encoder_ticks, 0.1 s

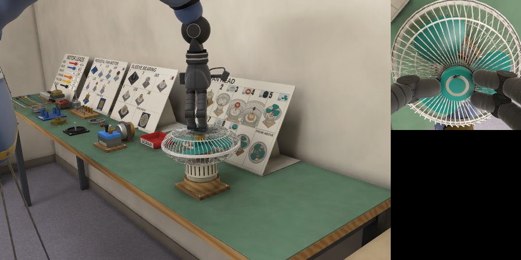R joints 132 51 -133 117 -72 18 -91, 668 -372 189, 1 0 -100, -50 -87 0, 37, tips 0 -30 158, 15 30 160, -15 30 160. Torso joints 625. Base. Camera 278 -1352 490, 34 90 -28, 93 -37 -4
3551,2634,536,3380,1231,2251,1010,37,0,-30,158,15,30,160,-15,30,160,625,0,0,2048

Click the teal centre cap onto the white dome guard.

3542,2634,534,3378,1237,2245,1010,22,0,-24,156,15,23,158,-15,24,158,624,0,0,2048
